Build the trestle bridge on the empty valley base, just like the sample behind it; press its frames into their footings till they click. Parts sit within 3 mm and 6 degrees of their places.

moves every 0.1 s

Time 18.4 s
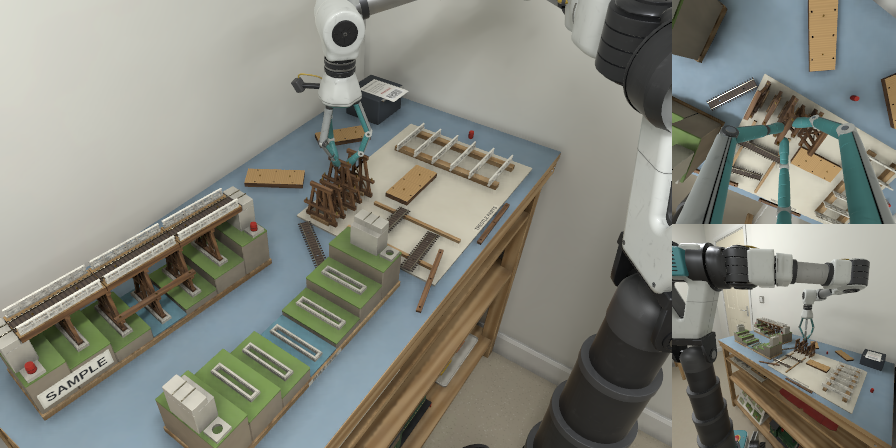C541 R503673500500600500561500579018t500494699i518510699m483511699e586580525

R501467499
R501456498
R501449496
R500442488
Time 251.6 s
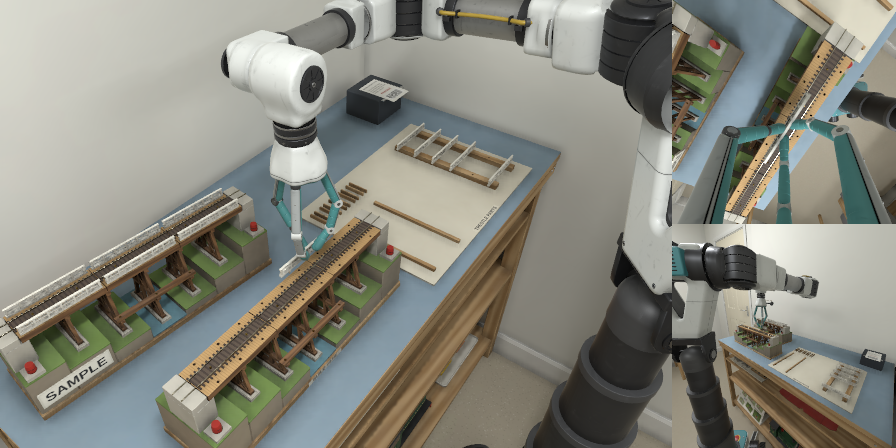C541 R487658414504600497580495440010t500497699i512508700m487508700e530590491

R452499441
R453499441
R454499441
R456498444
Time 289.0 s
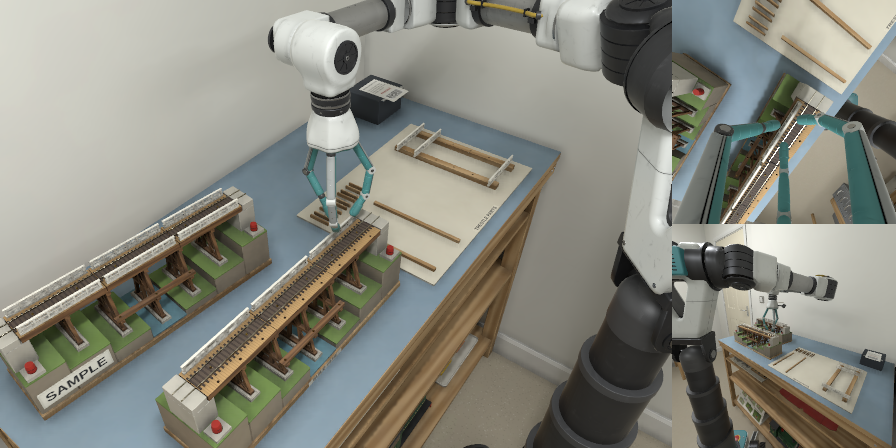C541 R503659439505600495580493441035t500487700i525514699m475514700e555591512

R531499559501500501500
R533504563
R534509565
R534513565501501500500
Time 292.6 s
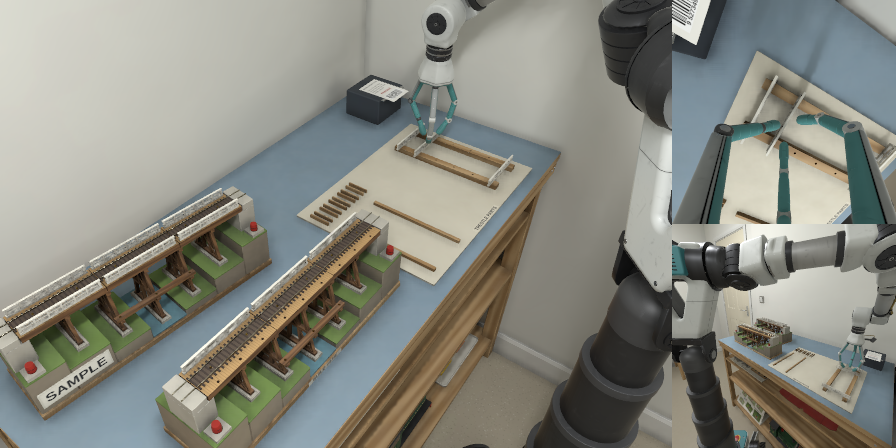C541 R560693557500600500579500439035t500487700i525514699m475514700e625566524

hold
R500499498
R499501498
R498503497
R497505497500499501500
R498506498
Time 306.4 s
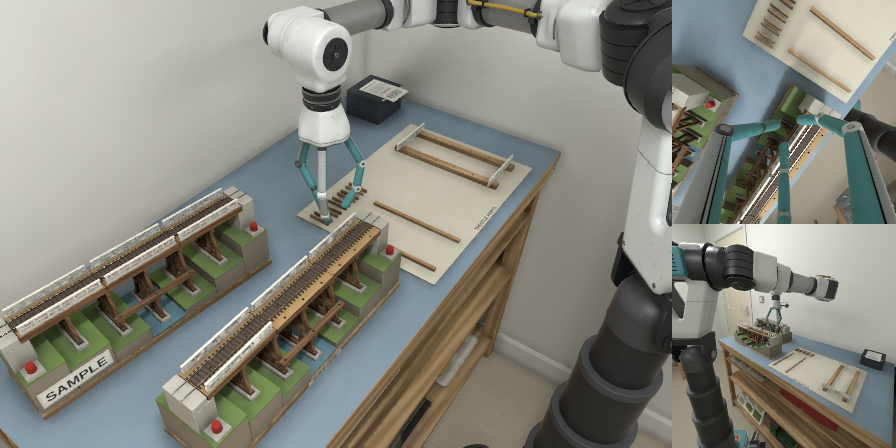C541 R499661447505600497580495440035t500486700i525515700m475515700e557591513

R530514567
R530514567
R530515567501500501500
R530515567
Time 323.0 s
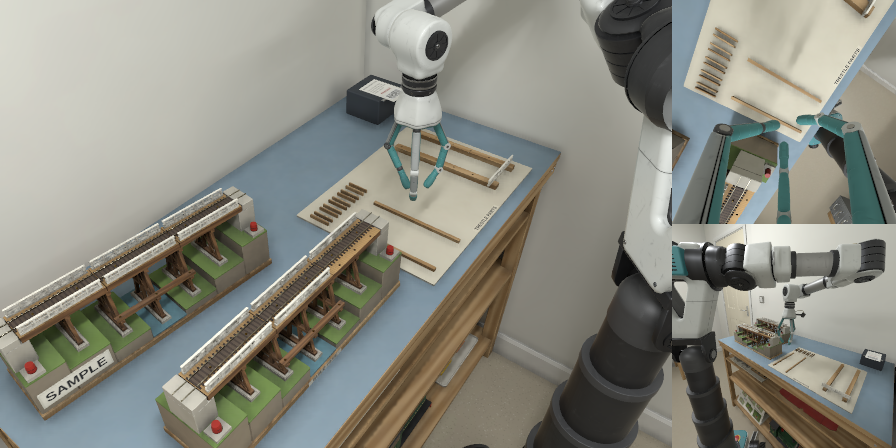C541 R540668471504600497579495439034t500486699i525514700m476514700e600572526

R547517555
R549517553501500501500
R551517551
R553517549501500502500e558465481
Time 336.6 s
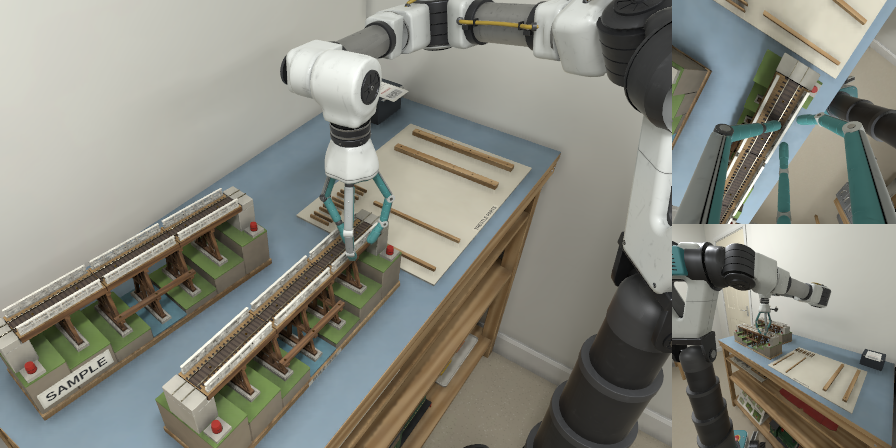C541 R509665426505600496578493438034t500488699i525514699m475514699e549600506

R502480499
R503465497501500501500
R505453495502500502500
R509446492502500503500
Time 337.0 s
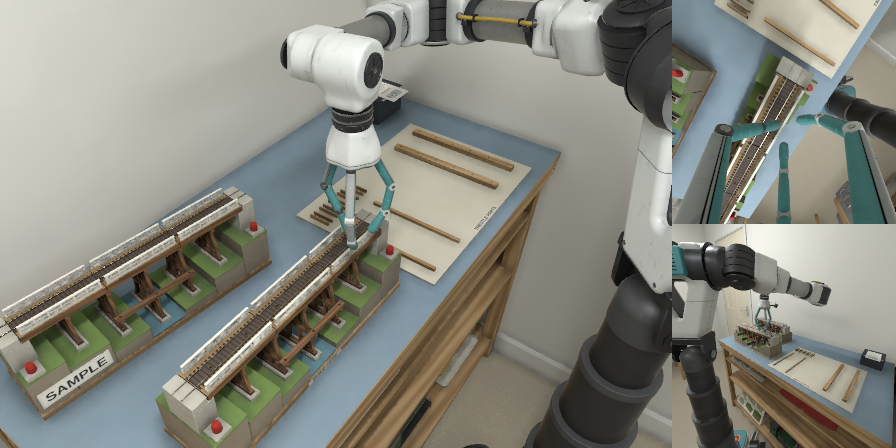C541 R509657426504600496578494438035t500487700i525514699m475514699e547597505

R512443490503500503500
R514446489503500503500e487479494
R513453489e488474495
R511462491e493473499
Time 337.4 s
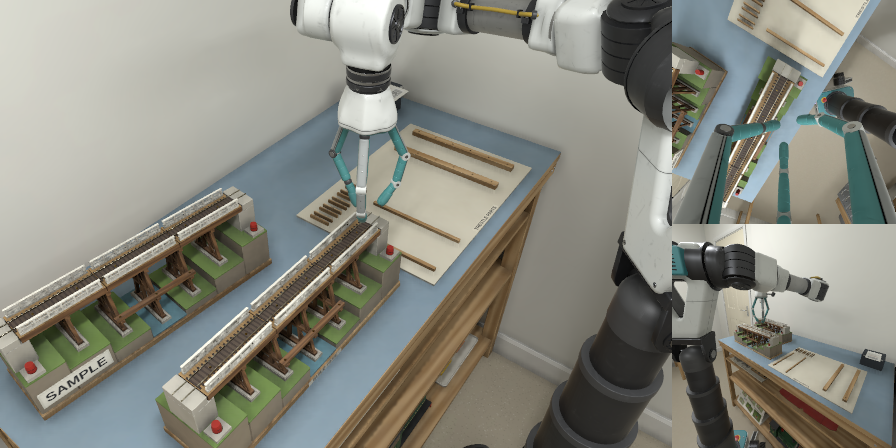C541 R512640423501600499578499438035t500487700i525514699m475514699e542591503

R509472492501500501500e496476500
R507481495
R505489496
hold
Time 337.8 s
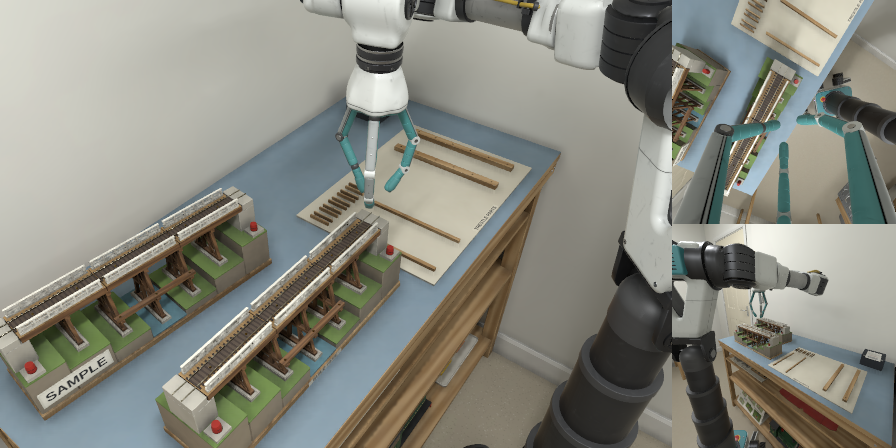C541 R514633421500600500578500438035t500487700i525514699m475514699e540585502

hold
hold
R501499499
hold
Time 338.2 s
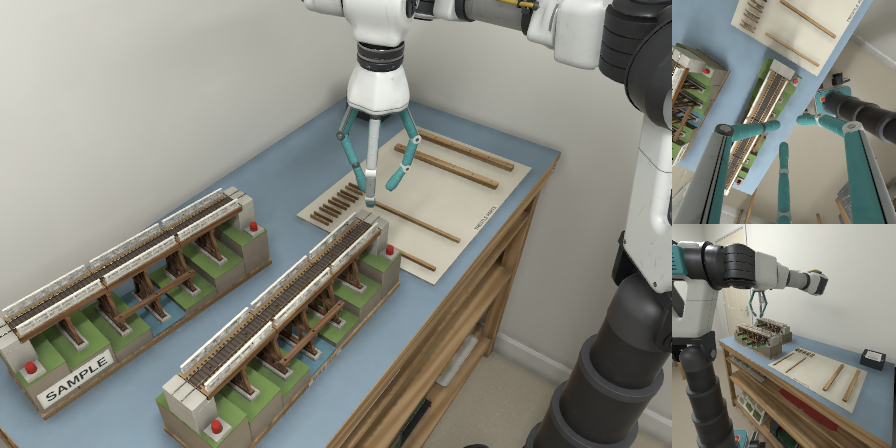C541 R515633421500600500578500438035t500487700i525514699m475514699e540585502

hold
hold
hold
hold
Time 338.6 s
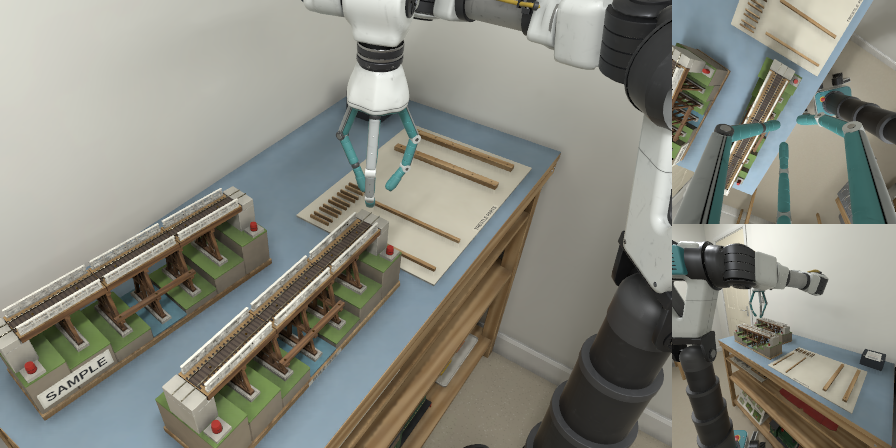C541 R515633421500600500578500438035t500487700i525514699m475514699e540585502

done
